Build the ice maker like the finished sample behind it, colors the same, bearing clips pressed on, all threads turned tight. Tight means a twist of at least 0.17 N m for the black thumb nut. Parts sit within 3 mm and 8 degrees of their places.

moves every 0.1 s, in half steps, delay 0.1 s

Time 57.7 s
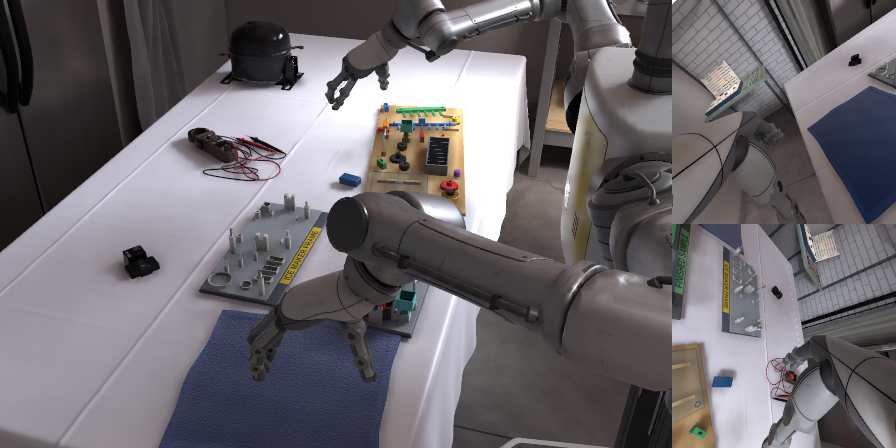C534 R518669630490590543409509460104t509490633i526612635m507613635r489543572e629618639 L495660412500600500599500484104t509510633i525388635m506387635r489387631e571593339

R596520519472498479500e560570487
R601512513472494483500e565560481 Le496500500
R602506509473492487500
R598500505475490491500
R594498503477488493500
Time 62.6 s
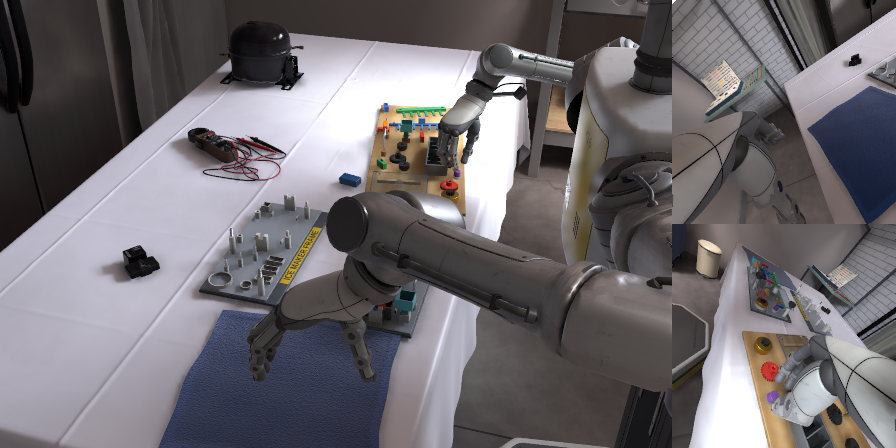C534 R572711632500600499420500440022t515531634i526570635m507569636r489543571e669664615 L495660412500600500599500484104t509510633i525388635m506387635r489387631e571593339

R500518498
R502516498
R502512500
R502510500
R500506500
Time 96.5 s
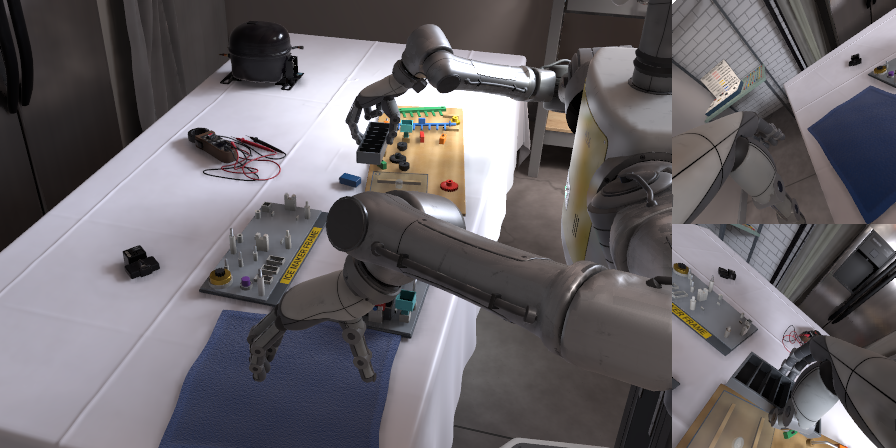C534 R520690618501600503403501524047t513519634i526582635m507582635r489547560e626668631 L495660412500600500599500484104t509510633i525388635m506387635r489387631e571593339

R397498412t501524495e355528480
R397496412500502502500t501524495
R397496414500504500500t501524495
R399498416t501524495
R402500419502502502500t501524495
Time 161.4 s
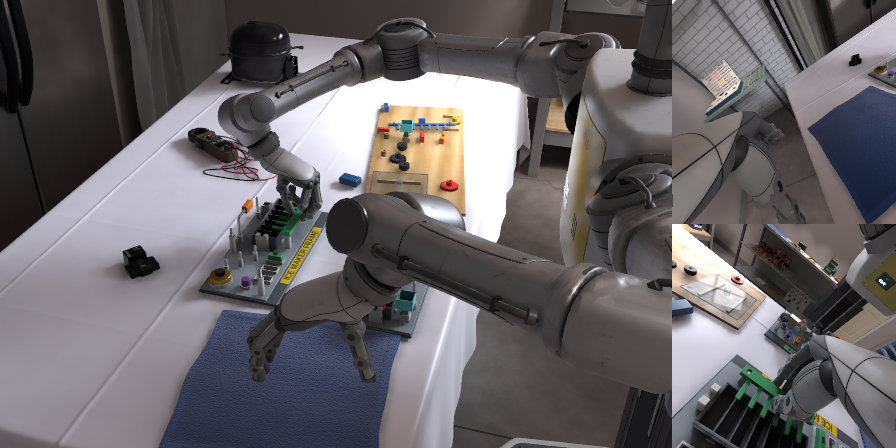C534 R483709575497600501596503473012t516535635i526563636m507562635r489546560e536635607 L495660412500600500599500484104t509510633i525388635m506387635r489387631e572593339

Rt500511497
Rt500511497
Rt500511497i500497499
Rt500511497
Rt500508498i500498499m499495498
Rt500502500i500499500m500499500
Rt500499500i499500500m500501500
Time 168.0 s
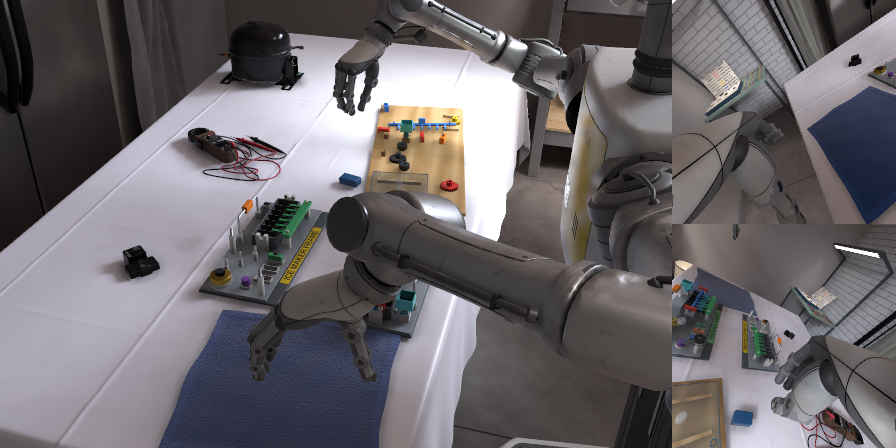C534 R515677634491599490421487441019t516533634i525568636m507568636r489543571e617659635 L495660412500600500599500484104t509510633i525388635m506387635r489387631e572593339

R598510592500558486500
R599504586501554488500
R598496579503552490500e580486485
R595488571503548490500e576480484
R590484562505544492500e568476486
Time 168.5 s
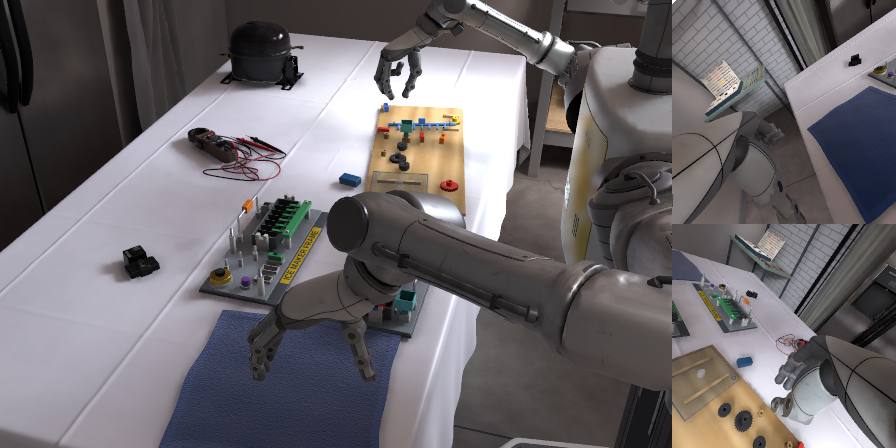C534 R541679658496600492401496489019t516533634i525568636m507568636r489543571e641659631 L495660413500600500599500484104t509510633i525388635m506387635r489387631e571593339

R580480555507540495500e560476485
R573478548507536495500e552476486
R566478542505530494500e544478487
R556480535504526496500e538480488
R547482527504520498500e531482489
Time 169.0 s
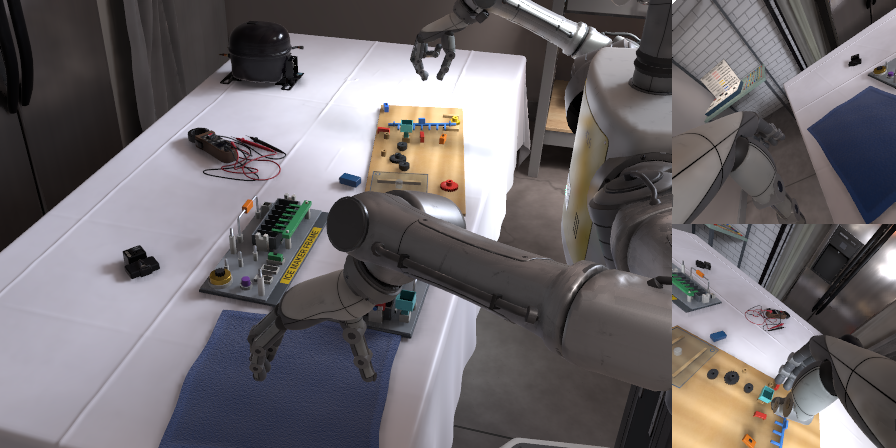C534 R561674673499600497403500524019t516533634i525568636m507568636r489543571e656653627 L495660413500600500599500484104t509510633i525388635m506387635r489387631e571593339

R536484518504516498500e523486493
R525486511504512498500e515490496
R513490506e506492499
hold
hold
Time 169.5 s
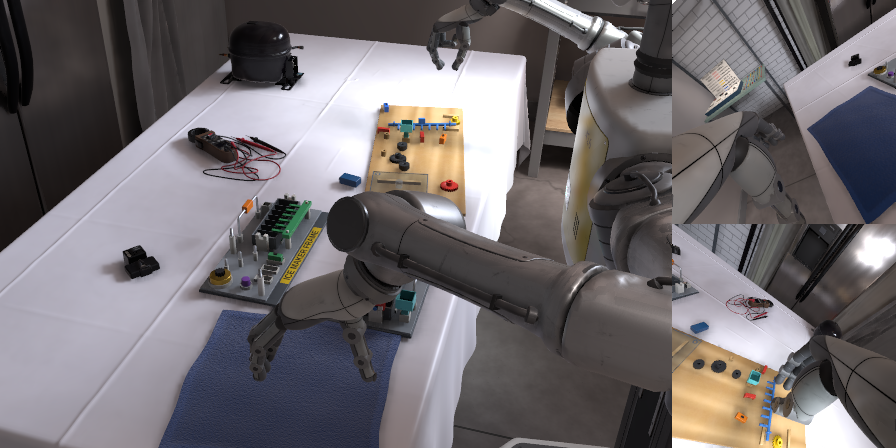C534 R569670678500600500407500537019t516533634i525568636m507568636r489543571e662650625 L495660413500600500599500484104t509510633i525388635m506387635r489387631e571593339

R502500498
hold
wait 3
R502498496
hold
hold
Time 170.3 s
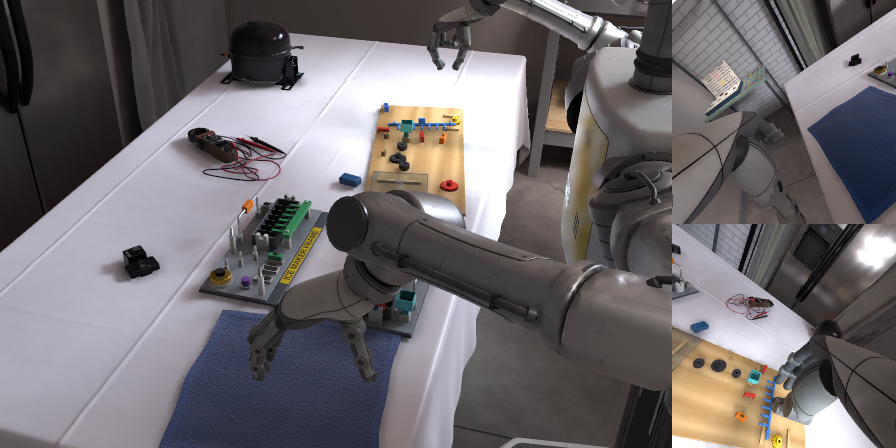C534 R569670678500600500407500536019t516533634i525568636m507568636r489543571e662650625 L495660413500600500599500484104t509510633i525388635m506387635r489387631e571593339

R500496498
hold
R500510498t500498500i500502500m500502500
R502534498
R502562498500502500500
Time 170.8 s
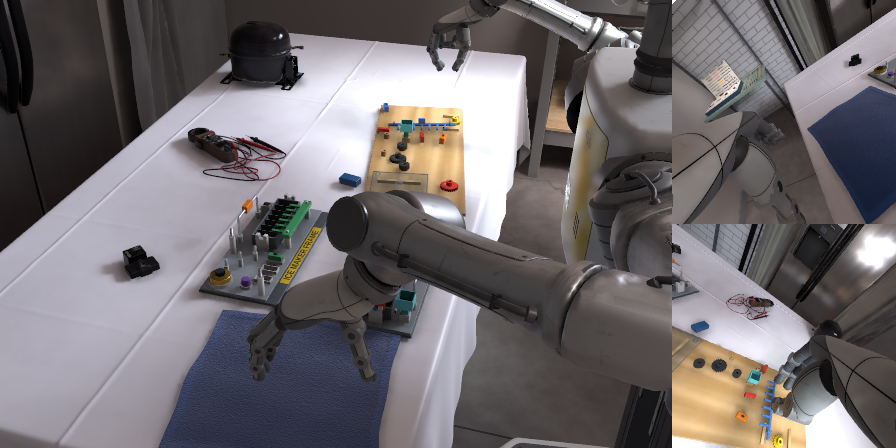C534 R569672678500600500407500536020t516532634i525569636m507569636r489543571e662650625 L495660412500600500599500484104t509510633i525388635m506387635r489387631e571593339

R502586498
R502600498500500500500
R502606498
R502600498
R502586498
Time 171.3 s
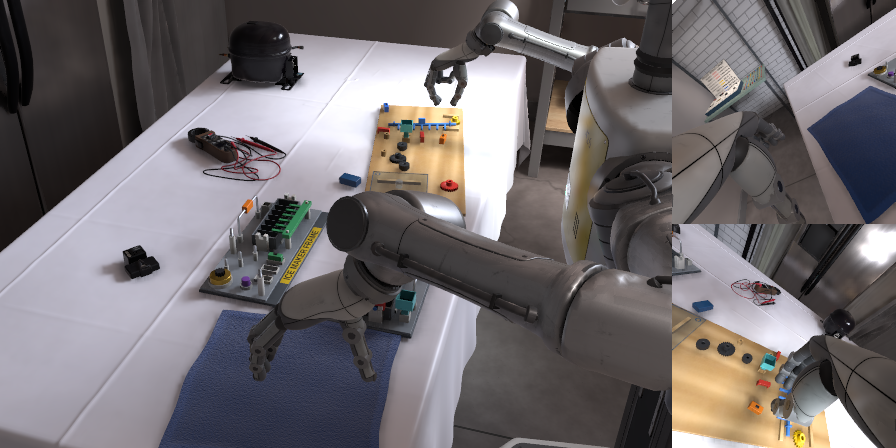C534 R569696678500600499407501537022t515531634i525570636m507570636r489543571e663660621 L495660413500600500599500484104t509510633i525388635m506387635r489387631e571593339

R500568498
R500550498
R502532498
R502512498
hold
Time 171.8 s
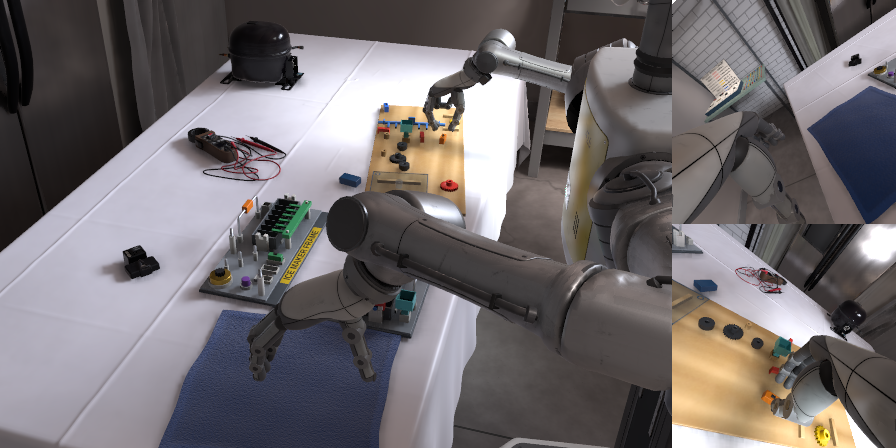C534 R569710678500600500407500537022t515531634i525570636m507570636r489543571e662668617 L495660413500600500599500484104t509510633i525388635m506387635r489387631e571593339

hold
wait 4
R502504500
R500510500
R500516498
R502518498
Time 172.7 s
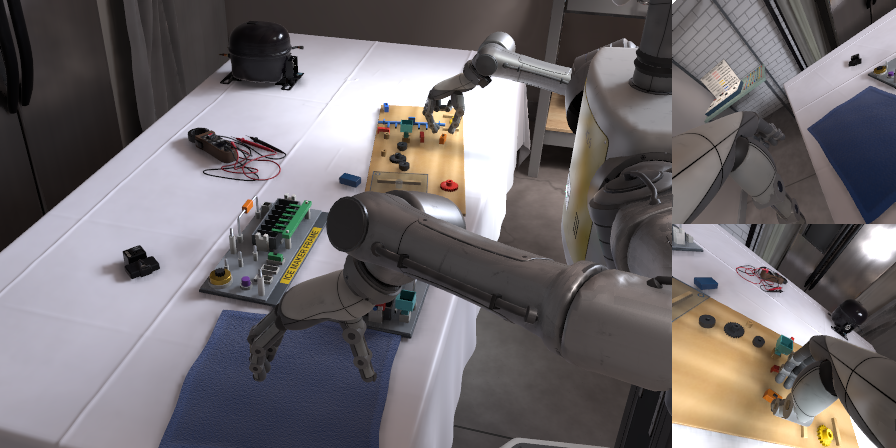C534 R569712678500600500407500537022t515531634i525570636m507570636r489543571e662669617 L495660413500600500599500484104t509510633i525388635m506387635r489387631e571593339

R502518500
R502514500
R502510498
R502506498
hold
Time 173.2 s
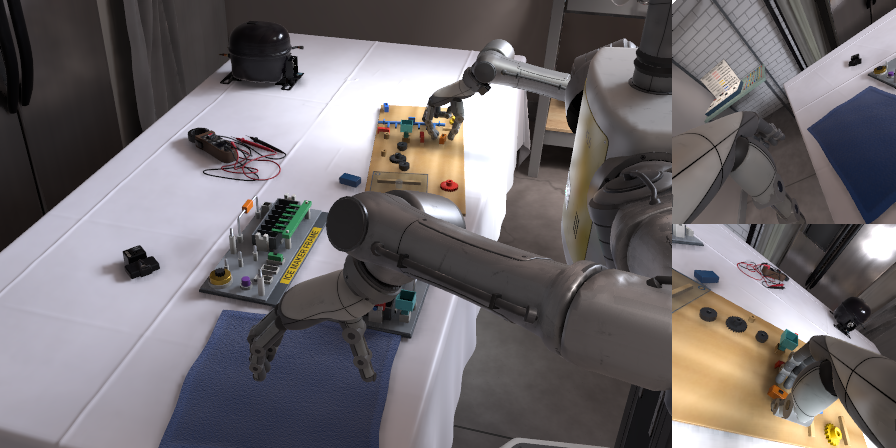C534 R569716678500600500407500537022t515531634i525570636m507570636r489543571e661671616 L495660413500600500599500484104t509510633i525388635m506387635r489387631e571593339

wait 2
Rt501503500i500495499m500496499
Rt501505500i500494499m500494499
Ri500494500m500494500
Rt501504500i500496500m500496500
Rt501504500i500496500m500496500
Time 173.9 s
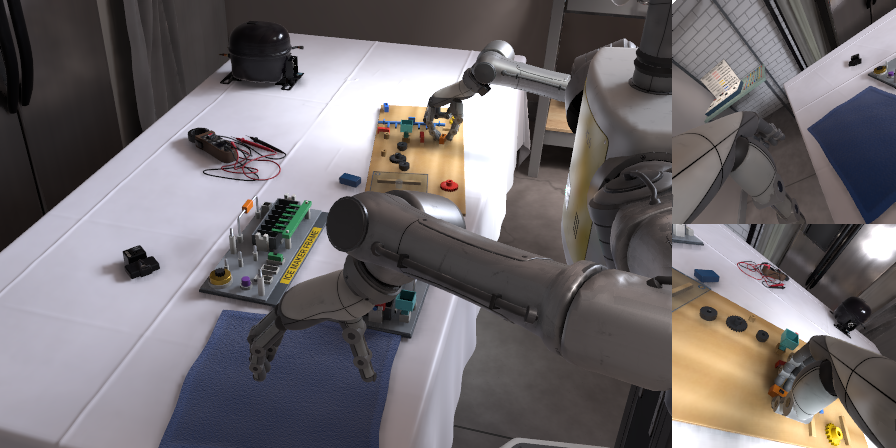C534 R569717678500600500407500537013t516535634i525565635m507565635r489543571e661671616 L495660413500600500599500484104t509510633i525388635m506387635r489387631e571593339

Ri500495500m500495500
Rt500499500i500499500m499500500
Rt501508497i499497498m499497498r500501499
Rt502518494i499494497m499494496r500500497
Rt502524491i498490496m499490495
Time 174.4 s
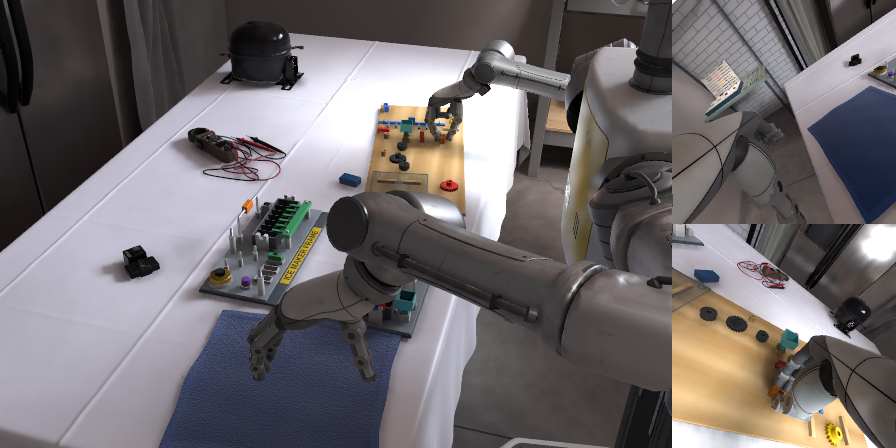C534 R569717678500600500407500537010t516536634i525562635m507562635r489543571e661671616 L495660412500600500599500484104t509510633i525388635m506387635r489387631e571593339

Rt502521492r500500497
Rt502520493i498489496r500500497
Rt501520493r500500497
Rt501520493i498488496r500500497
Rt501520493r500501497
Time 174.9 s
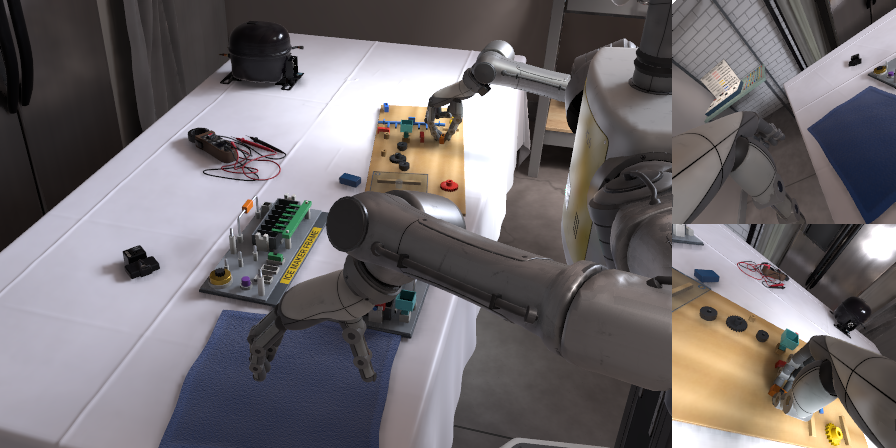C534 R569717678500600500407500537007t517539634i525562635m506562635r489543566e661671616 L495660413500600500599500484104t509510633i525388635m506387635r489387631e571593339

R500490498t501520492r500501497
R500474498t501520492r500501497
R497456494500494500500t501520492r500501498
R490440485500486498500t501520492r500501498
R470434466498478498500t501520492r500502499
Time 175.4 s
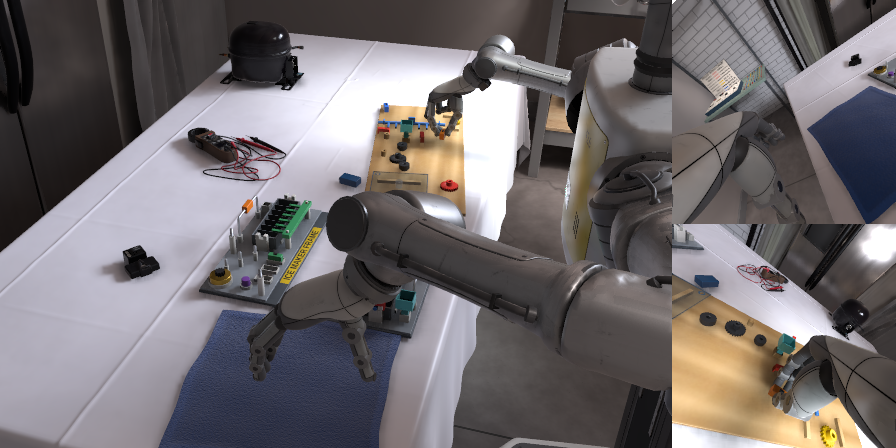C534 R569712677500600500406500535007t517539634i525562635m506562635r489545562e662669617 L495660413500600500599500484104t509510633i525388635m506387635r489387631e571593339

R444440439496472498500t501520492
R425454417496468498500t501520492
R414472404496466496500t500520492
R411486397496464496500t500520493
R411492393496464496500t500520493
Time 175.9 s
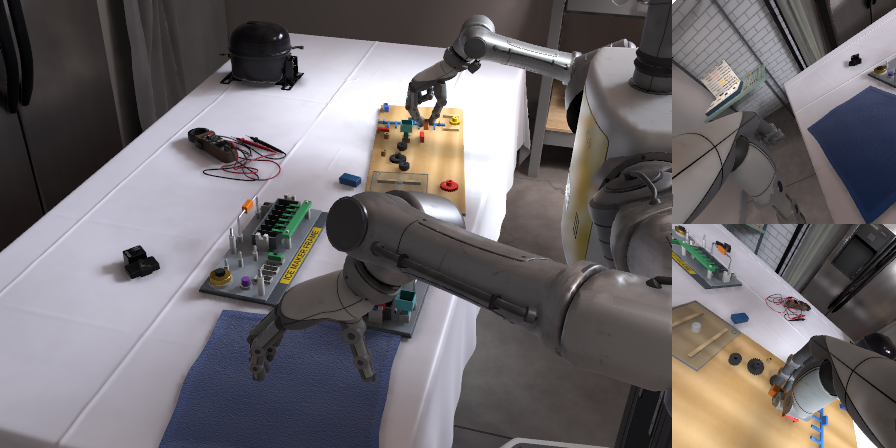C534 R554700661503600499401504511007t517539634i525562635m506562635r489547561e656661624 L495660412500600500599500484104t509510633i525388635m506387635r489387631e571593339

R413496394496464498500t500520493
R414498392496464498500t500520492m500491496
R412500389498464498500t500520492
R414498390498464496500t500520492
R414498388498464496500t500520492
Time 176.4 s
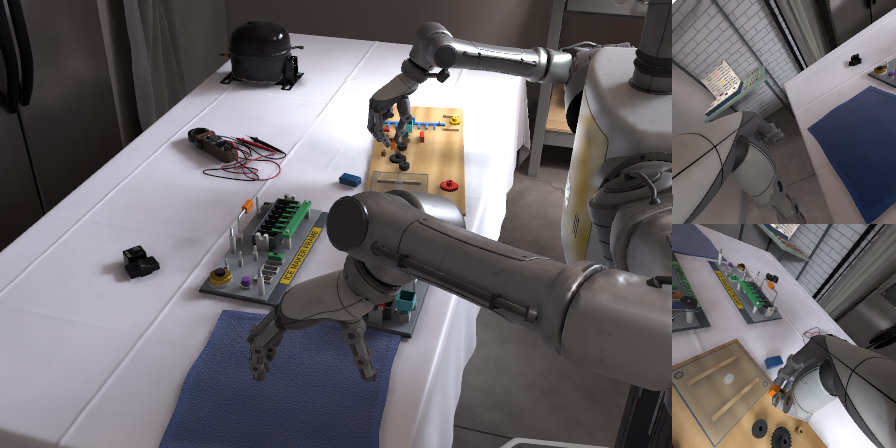C534 R531699634508600499403508479007t517539634i525562635m506562635r489547561e637658632 L495660413500600500599500484104t509510633i525388635m506387635r489387631e571593339

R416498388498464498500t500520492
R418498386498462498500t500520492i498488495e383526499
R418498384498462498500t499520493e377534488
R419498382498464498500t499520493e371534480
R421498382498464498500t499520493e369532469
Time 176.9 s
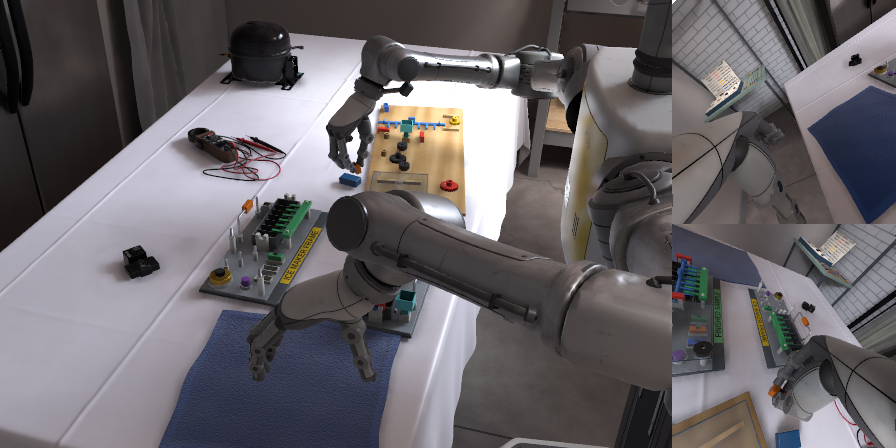C534 R510699605513599502415512449007t517539634i525561635m507562635r489547561e608661634 L495660412500600500599500484104t509510633i525388635m506387635r489387631e571593339

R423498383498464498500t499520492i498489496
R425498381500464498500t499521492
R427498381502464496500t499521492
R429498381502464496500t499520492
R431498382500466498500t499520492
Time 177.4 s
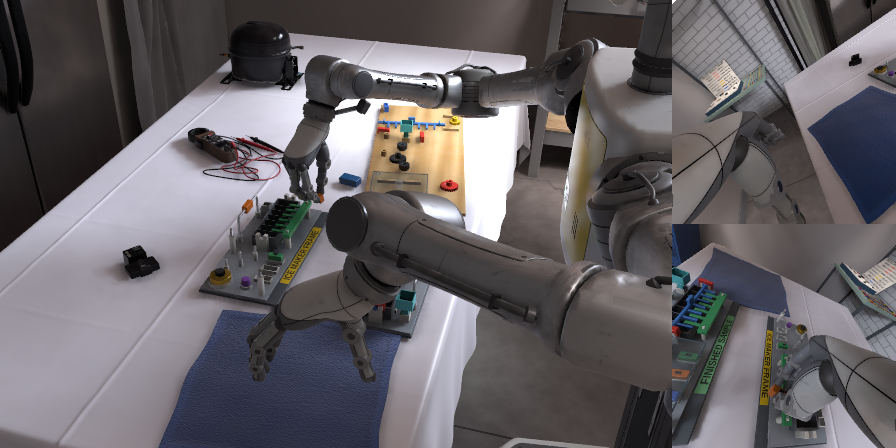C534 R489699575515599508437516424007t517539634i526561635m507562635r489547561e574667624 L495660412500600500599500484104t509510633i525388635m506387635r489387631e571593339

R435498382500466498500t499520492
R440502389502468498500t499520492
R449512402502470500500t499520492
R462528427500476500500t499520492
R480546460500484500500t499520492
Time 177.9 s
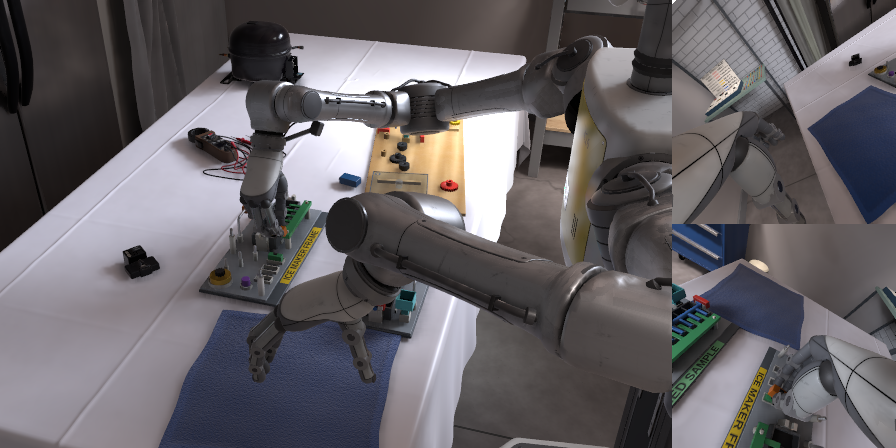C534 R472701546515598514462519409007t517539634i526561635m507562635r489547561e546667604 L495660412500600500599500484104t509510633i525388635m506387635r489387631e572593339

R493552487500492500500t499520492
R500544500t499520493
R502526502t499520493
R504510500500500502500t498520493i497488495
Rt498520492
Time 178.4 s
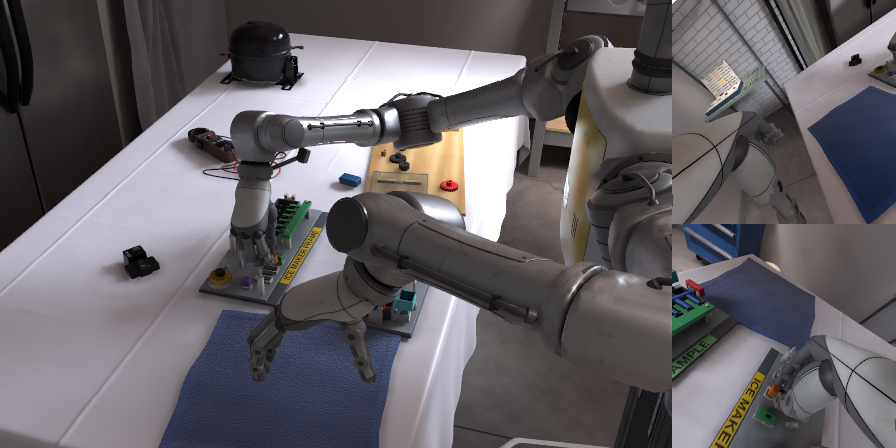C534 R469711541515598515470519407007t517539634i526561635m507562635r489547561e543670597 L495660412500600500599500484104t509510633i525388635m506387635r489387631e572593339

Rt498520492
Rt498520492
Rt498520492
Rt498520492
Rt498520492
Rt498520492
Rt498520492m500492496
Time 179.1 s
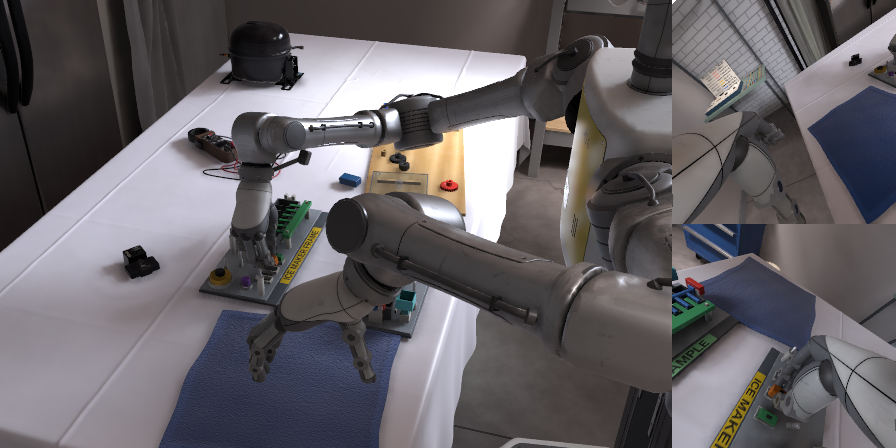C534 R469712541514598516470519407007t517538634i525561635m507561635r489547561e543671597 L495660412500600500599500484104t509510633i525388635m506387635r489387631e572593339

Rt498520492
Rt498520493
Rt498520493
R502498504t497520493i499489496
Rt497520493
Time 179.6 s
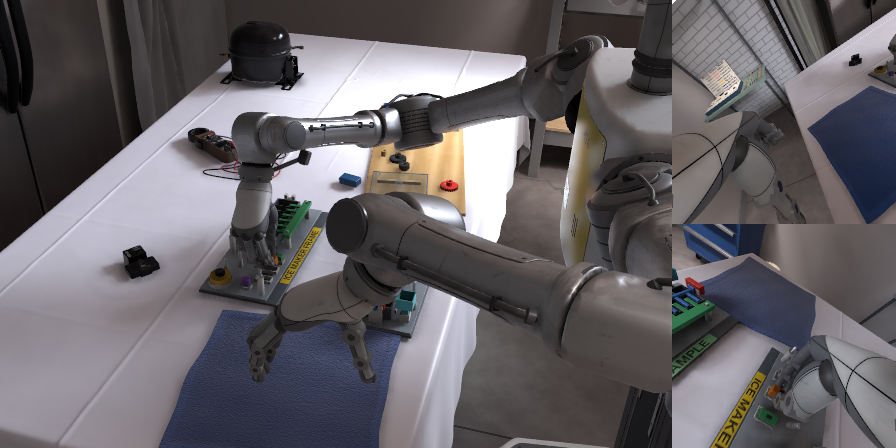C534 R469712541515598516470519407007t517538634i525561635m507561635r489547561e543671597 L495660412500600500599500484104t509510633i525388635m506387635r489387631e572593339

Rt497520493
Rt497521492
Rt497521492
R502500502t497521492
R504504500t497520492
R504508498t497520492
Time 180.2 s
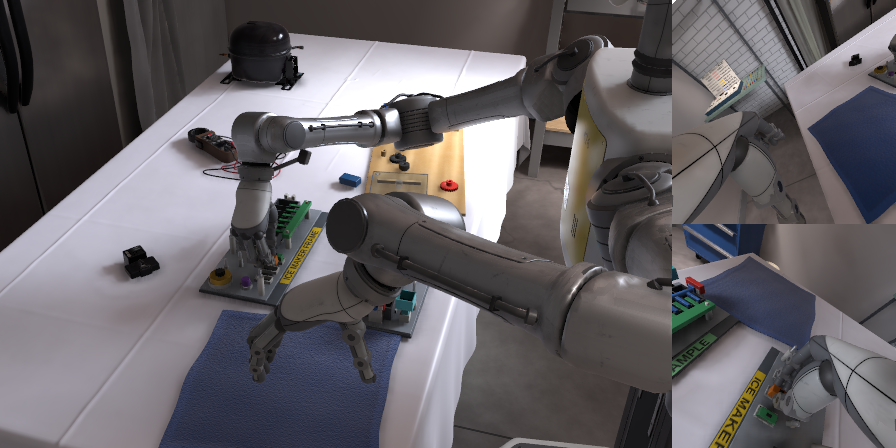C534 R469712541514598516470519407007t517538634i526561635m507561635r489547561e543671598 L495660412500600500599500484104t509510633i525388635m506387635r489387631e572593339

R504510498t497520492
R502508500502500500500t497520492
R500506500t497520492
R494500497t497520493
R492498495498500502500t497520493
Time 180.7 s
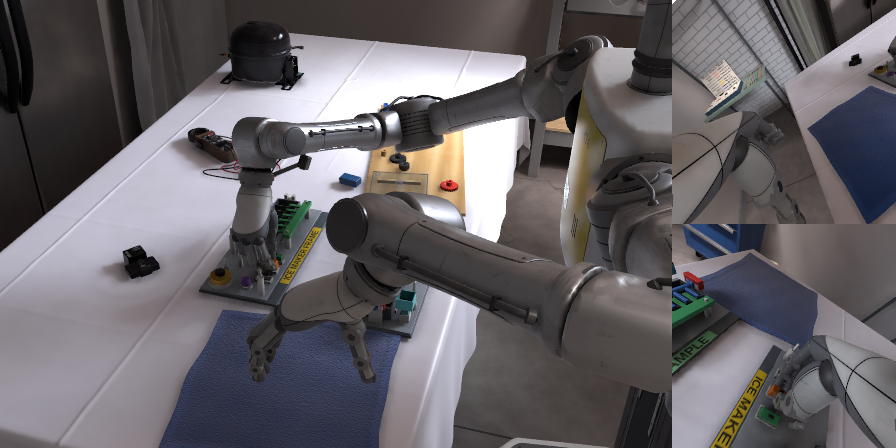C534 R469714541515598516470520407007t517538634i526561635m507562635r489547561e543671597 L495660412500600500599500484104t509510633i525388635m506387635r489387631e572593339

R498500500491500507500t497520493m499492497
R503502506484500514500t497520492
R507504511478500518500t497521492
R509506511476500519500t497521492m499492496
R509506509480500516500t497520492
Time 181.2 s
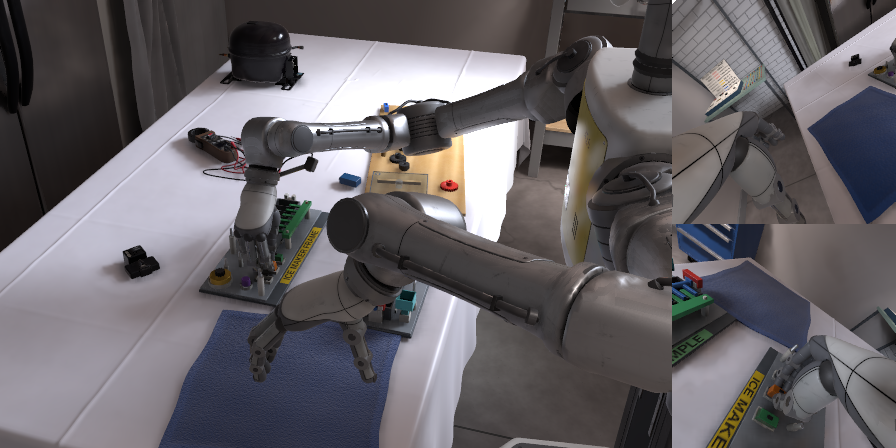C534 R469715541505600505469506405007t517538634i526561635m507561635r489547561e548675599 L495660412500600500599500484104t509510633i525388635m506387635r489387631e572593339

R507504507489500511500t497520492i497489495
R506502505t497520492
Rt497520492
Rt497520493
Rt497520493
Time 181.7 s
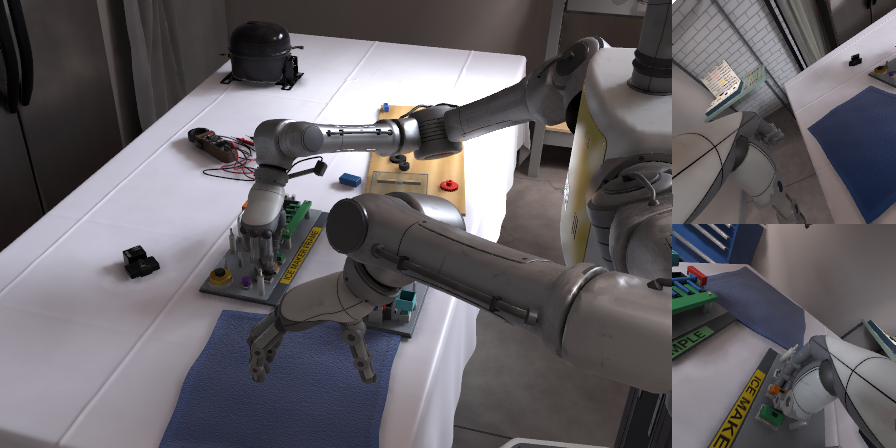C534 R469716541499600498469498405007t517538633i525561635m507561635r489547561e554679602 L495660412500600500599500484104t509510633i525388635m506387635r489387631e572593339

Rt497516495i499491497m500494498
Rt499506498i500497499m500498499
Rt500500499i500501500m500501500
hold
Rt500499500i499501500m500501500
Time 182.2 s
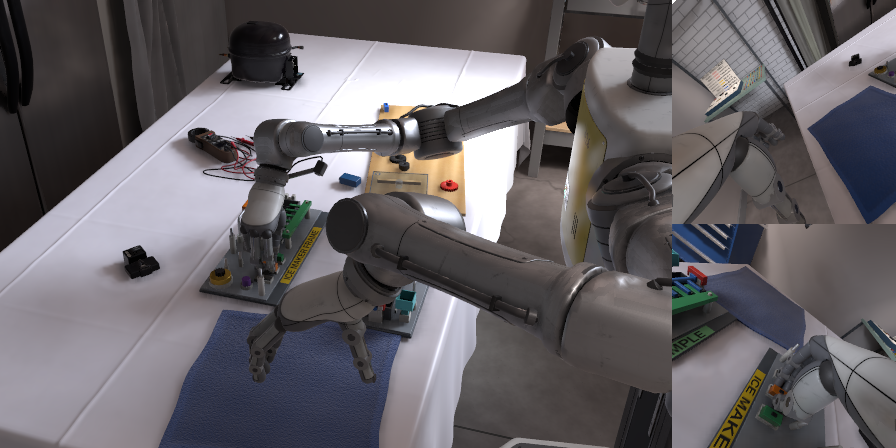C534 R469716541499600498469498405009t516537634i525562635m507562635r489547561e554679602 L495660412500600500599500484104t509510633i525388635m506387635r489387631e572593339

R502498500498500500500m500501500
Rt500498500i500502500m500502500
hold
R502496500i500501500m500501500
R502486500i500502500m500502500r500498504
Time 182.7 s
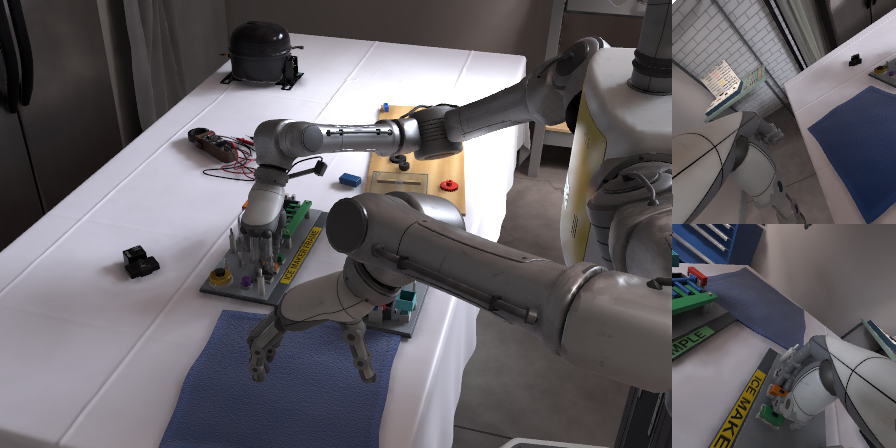C534 R470716541499600497469497405014t516535633i525564635m507565635r489547561e554679602 L495660412500600500599500484104t509510633i525388635m506387635r489387631e572593339

R502472502t500500501r500497507
R502456502i501502500r500497507
R502446502r500499506
R502444500r500500504
R502450500r500500503
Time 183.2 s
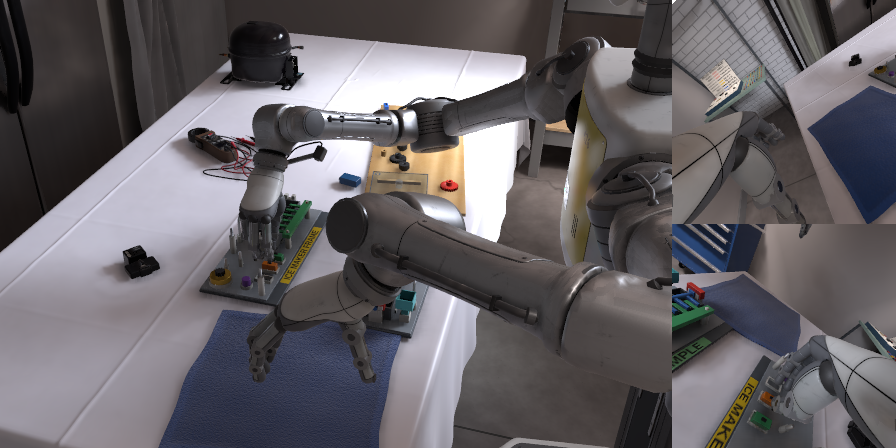C534 R469707541499600497469497405016t516535634i526567635m507566635r489543569e552676604 L495660412500600500599500484104t509510633i525388635m506387635r489387631e572593339

R502468500
hold
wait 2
Rt500499500i500502501
Rt498490502i499512503m499493494
Rt496475502i497528503m498481476
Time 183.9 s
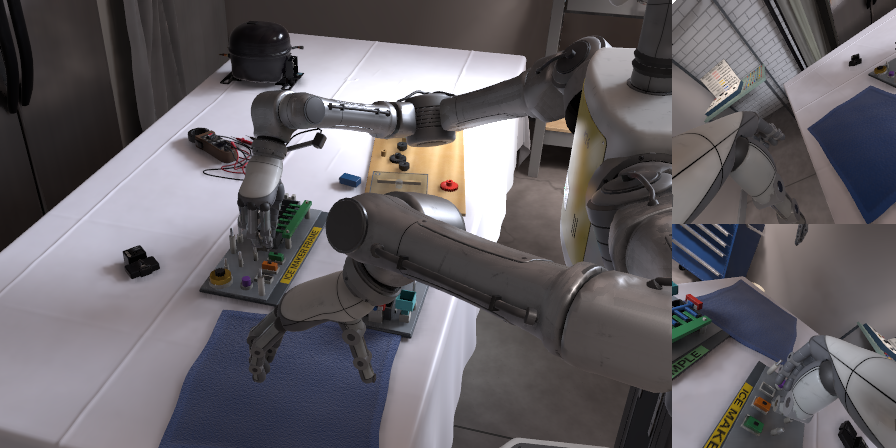C534 R469701541499600497469497405016t516535634i526567635m507567635r489543571e551673605 L495660412500600500599500484104t509510633i525388635m506387635r489387631e572593339

Rt494463500i493538499m499481459
Rt495465497i494533496m500488457
Ri494519496m501498470
Rm501501486
Ri498502499
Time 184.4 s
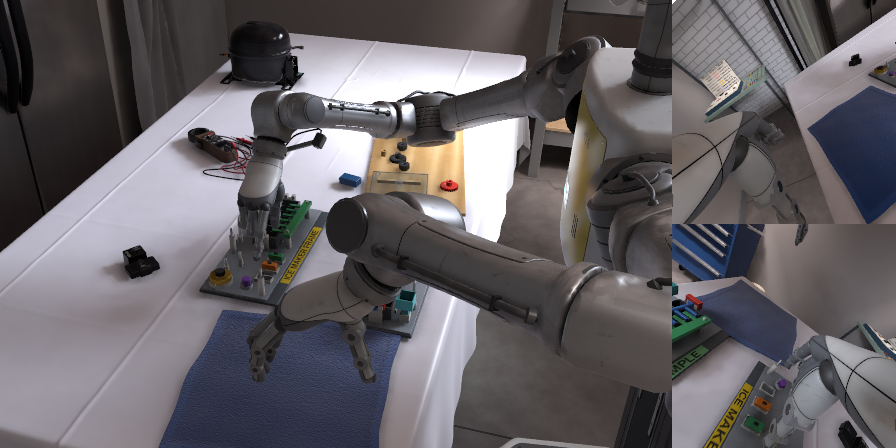C534 R469701541499600497469497405069t509493634i519610635m506546586r489543571e551673605 L495660412500600500599500484104t509510633i525388635m506387635r489387631e572593339

Ri499500500m500501498
R504492504500502500500t500504501i499497501m500500499
R507480509500504500500t501508501i499496501
R514470522500508500500t502511501i500492501
R523470543500512500500t502510500i500490500
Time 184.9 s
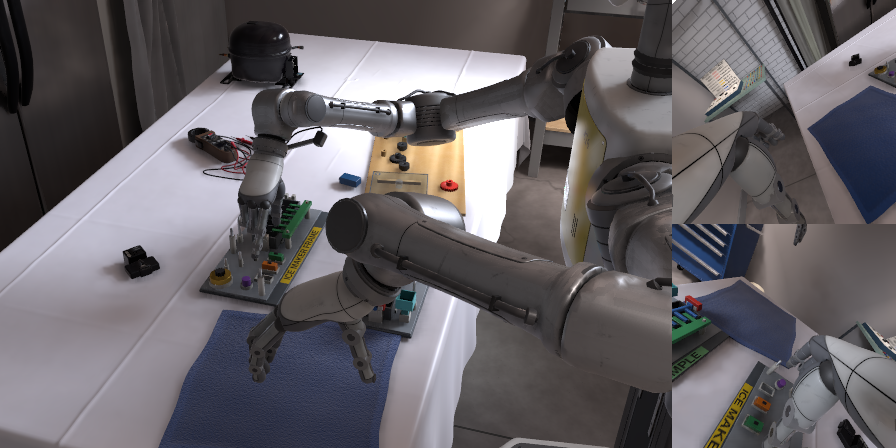C534 R470700542499600497467497406068t509494634i516609635m506547580r489543571e551672605 L495660412500600500599500484104t509510633i525388635m506387635r489387631e572593339

R535476566500516500500t501508499i500490499e546498541
R546486588500520500500t501508499i500491499e567502552
R555494603500524500500t502509500i500491500
R560500613500526498500t502510500i500490500
R561500618500526498500t502511500i500490500
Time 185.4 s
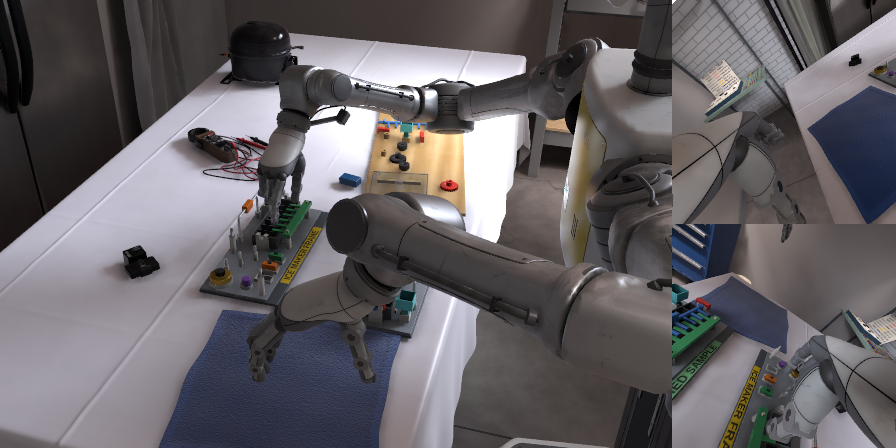C534 R479695560498600498453497412045t512509634i516593635m506547580r489543571e566671617 L495660412500600500599500484104t509510633i525388635m506387635r489387631e572593339

R561500620502528498500t502510500i500489500
R561498620502528498500t501509500i500489500
R561498618500528498500t501507500i500490500
R561500618500526500500t501506500i500495500e597478529
R563500620502526498500t499498500e594478523
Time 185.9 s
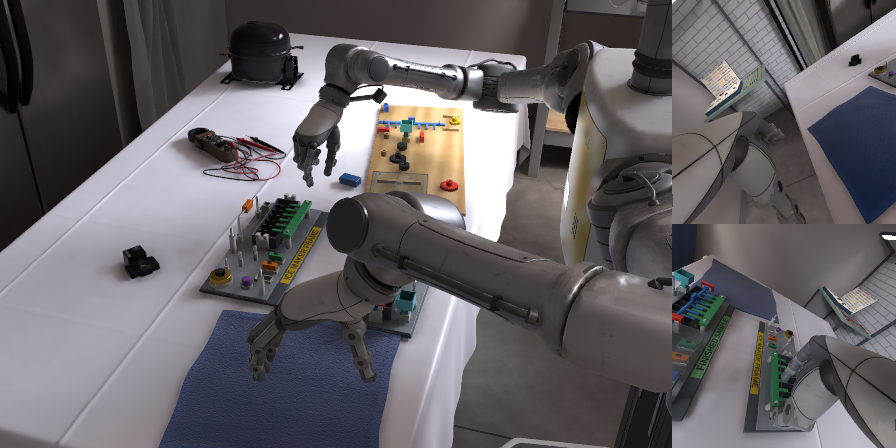C534 R495695591498600498432498426023t514523634i516577635m507547580r489543571e593666631 L495660412500600500599500484104t509510633i525388635m506387635r489387631e572593339

R563500620502528498500t500505499i501491498m500500499r500500499
R561500618500528498500t500500501i500498500m500501500r500500501
R561500618500528498500t500501500
R561500618502528498500t500508499i500494499m500500499r500500499
R561498618502528498500t500502500i499501500m500500501r500501500
